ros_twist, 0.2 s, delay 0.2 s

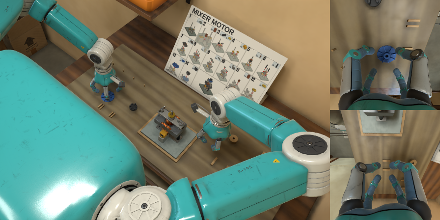R 427 -214 157, 0 0 -100, 72 -69 0, 31, tips 0 -22 123, 22 0 123, 0 22 123, -22 0 123. L 389 242 56, 0 -1 -100, -70 -72 0, 64, tips 0 39 123, 39 0 123, 0 -38 123, -39 0 123. Base. Camera -55 -352 1034, 45 31 -84, 64 -77 6

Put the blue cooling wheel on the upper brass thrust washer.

right_twist: {linear: {x: 0.016, y: -0.176, z: -0.067}, angular: {x: 0.00, y: 0.00, z: 0.00}}
right_gripper: {position: 0.031}
right_thumb: {thumb_x: 0.000, thumb_y: 0.000, thumb_z: 0.000}
right_index: {index_x: 0.000, index_y: 0.000, index_z: 0.000}
right_middle: {middle_x: 0.000, middle_y: 0.000, middle_z: 0.000}
right_ring: {ring_x: 0.000, ring_y: 0.000, ring_z: 0.000}
left_twist: {linear: {x: 0.000, y: 0.000, z: 0.000}, angular: {x: 0.00, y: 0.00, z: 0.00}}
left_gripper: {position: 0.063}
left_thumb: {thumb_x: 0.000, thumb_y: 0.000, thumb_z: 0.000}
left_index: {index_x: 0.000, index_y: 0.000, index_z: 0.000}
left_middle: {middle_x: 0.000, middle_y: 0.000, middle_z: 0.000}
left_ring: {ring_x: 0.000, ring_y: 0.000, ring_z: 0.000}
cmd_vel: {linear: {x: 0.000, y: 0.000}, angular: {z: 0.00}}
